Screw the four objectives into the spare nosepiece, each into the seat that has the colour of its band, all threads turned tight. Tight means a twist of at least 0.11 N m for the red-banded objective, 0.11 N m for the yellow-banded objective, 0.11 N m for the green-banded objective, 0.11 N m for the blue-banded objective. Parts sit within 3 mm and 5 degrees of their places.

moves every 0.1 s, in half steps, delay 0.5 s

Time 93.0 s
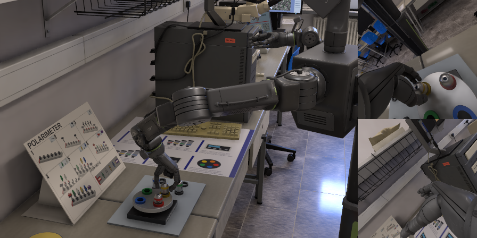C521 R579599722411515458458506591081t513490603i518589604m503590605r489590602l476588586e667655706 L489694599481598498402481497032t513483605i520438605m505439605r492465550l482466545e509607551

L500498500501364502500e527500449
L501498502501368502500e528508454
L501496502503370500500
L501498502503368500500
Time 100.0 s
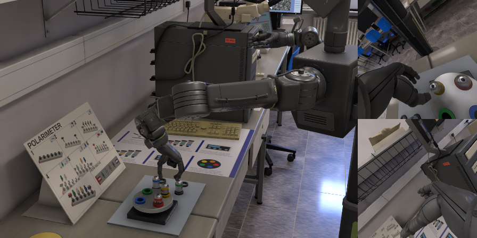C521 R579599722411515458458506591081t513490603i518589604m503590605r489590602l476588586e667655706 L493688607481598496403480484043t519487604i519429606m504432605r491465551l482466546e509604552

L516520531504442499500e502518499
L510514517503464500500t499500500e502516496
hold
hold
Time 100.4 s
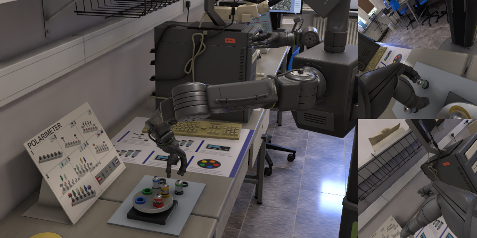C521 R579599722411515458458506591081t513490603i518589604m503590605r489590602l476588586e667655706 L498692619487598484437479425046t514489604i520431606m505431605r491466555l482467549e509605552

hold
hold
L502512499t500497500i500503500m500503500
L500526497t500495500i500505500m500505500
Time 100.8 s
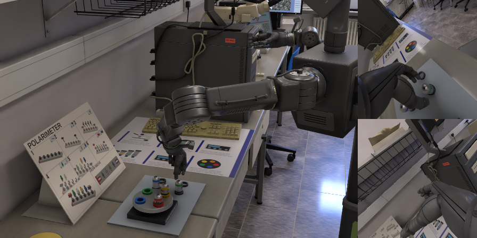C521 R579599722411515458458506591081t513490603i518589604m503590605r489590602l476588586e667655706 L501696625494598481471481406046t513490605i520431606m505431605r491466555l482467550e509607552

L500540497
L502544499t500492499i500503499m500503499
L502538499t500499500i500501500m500501500
L502526499
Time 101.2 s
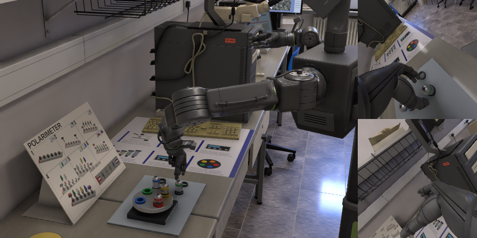C521 R579599722411515458458506591081t513490603i518589604m503590605r489590602l476588586e667655707 L501697626494598482473481406046t513490604i520431606m505431605r491466555l482467550e509608552

L502514499
Lt500501500
hold
hold
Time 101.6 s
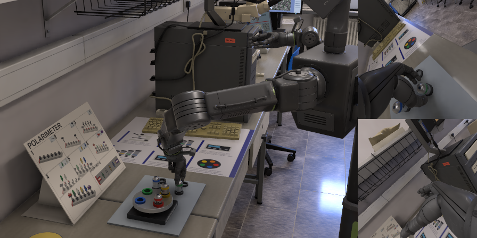C521 R579599722411515458458506591081t513490603i518589604m503590605r489590602l476588586e667655707 L501703625495598482473481406034t513483604i519436605m505437605r491466555l482467550e509611554

Lt500498500i500504500m500502500
Lt500495500i500506500m500505500
Li500506500
Lt500496500i500506500m500505500
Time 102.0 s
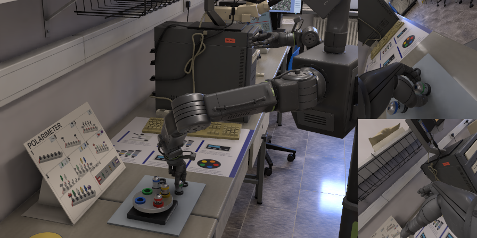C521 R579599722411515458458506591081t513490603i518589604m503590605r489590602l476588586e667655707 L501706625495598482473481406036t513485604i519436606m505436605r491466555l482467550e509613555

Lt500496500i500506500m500505500
Lt500496500i500507499m500505500
Lt500499500i500502499m500505500
Lt500497499i500504499m500501499
Lt501491498i499505499m500503499r500500499l501500499
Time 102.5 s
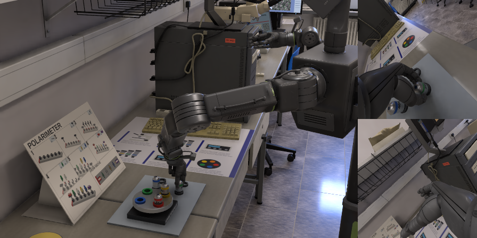C521 R579599722411515458458506591081t513490603i518589604m503590605r489590602l476588586e667655707 L501706625495598482473481406027t513481604i520442606m505441605r491466555l482467550e509613555

Lt501486496i499508498m500504498r500500497l501500498
L500496497502496499500t501489497i499506498
L499482496502482499500t501489498i499508498m500505498l501500498
L495468494500460500500t501490498r500500498l501500498e501480482
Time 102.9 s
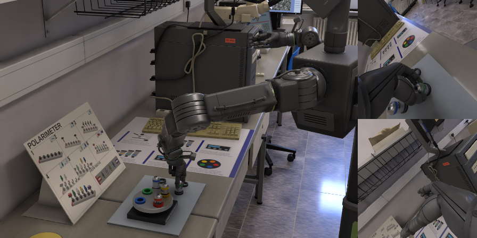C521 R579599722411515458458506591081t513490603i518589604m503590605r489590602l476588586e667655707 L501706625495598482473481406022t513480605i520445606m505445606r491466555l482467550e509613555

L486460488500428500500r500500498e505472466
L478462481499400498500t501488497m500506498r500500498l500500498
L472468476499382498500t501487497i499508498r500500498l500500498
L469470476500374500500t501485496i499509498m500507498r500500498
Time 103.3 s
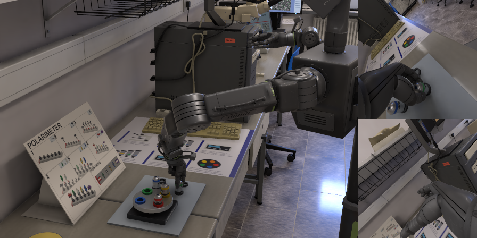C521 R579599722411515458458506591081t513490603i518589604m503590605r489590602l476588586e667655707 L501706625495598482474481405020t513478604i520445606m505444605r492466553l482467548e509613555

L467474473501370502500i499509497r500500498l500500498
L464474472501370502500t502485496i498509497m500507497r500499498e508516481
L464476469501370502500l500499499e504512495
L464476469500370500500e497506512
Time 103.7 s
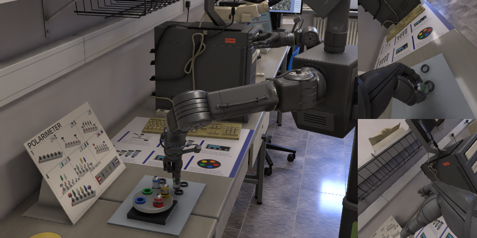C521 R579599722411515458458506591081t513490603i518589604m503590605r489590602l476588586e667655706 L499700623503598481515480403020t513478604i520446606m505445605r492466551l483467546e510610550

L466478468500370500500e493502523
L466478468498372501500r500499499l500499499e488496534
L469480469497372500500e484482545
L469482469497372500500e481464557
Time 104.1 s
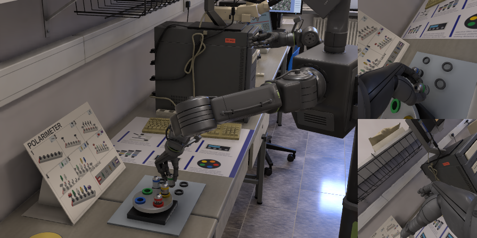C521 R579599722411515458458506591081t513490603i518589604m503590605r489590602l476588586e667655706 L493696619516598488577480439020t512478604i520446606m505445605r492466549l482467544e512612544

L469482469499372498500e479444569
L469480469497370500500e481438575
Re502498499 L467480467497370500500e486446571
Re503498500 L467480467497372500500e492458566
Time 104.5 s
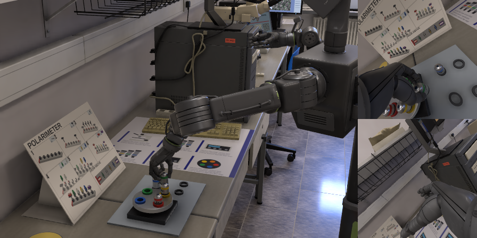C521 R579599722411515458458506591081t513490603i518589604m503590605r489590602l476588586e667655706 L487692614519598502598481508020t513478604i520446606m505445605r492465548l482466543e511612546

L470484470497378500500e495474554
L472488473499390498500e496494541
L480500480499410498500e499506531
L488510487500432500500e498514524
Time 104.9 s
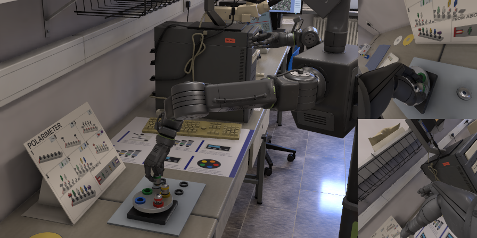C521 R579599722411515458458506591081t513490603i518589604m503590605r489590602l476588586e667655706 L481689609513598515566480572020t513478604i520446606m505445605r492465547l482465543e508605555

L497514492500458500500e499512521
L500508497e498510511
hold
L502502499
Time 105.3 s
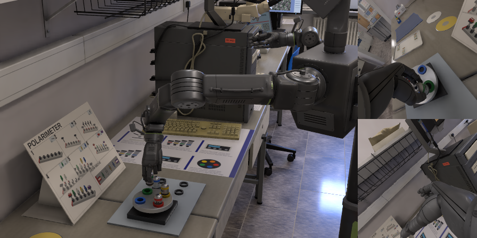C521 R579599722411516458458506591081t513490603i518589604m503590605r489590602l476588586e668655707 L476687605501598519505481598020t513478604i520446606m505445605r492465547l482465543e507599564

L502500499
hold
hold
L502502499496500501500
